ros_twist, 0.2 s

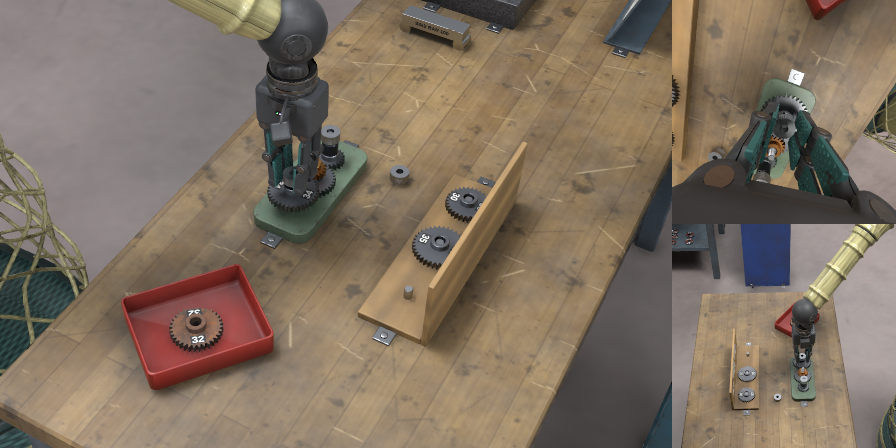R 739 80 87, 0 0 -100, -100 -5 0, 25. Base. Camera 1270 -795 1042, -33 61 -72, 87 49 2

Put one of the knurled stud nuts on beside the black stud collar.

twist: {linear: {x: 0.000, y: 0.000, z: 0.000}, angular: {x: 0.00, y: 0.00, z: 0.00}}
gripper: {position: 0.035}
cmd_vel: {linear: {x: 0.000, y: 0.000}, angular: {z: 0.00}}
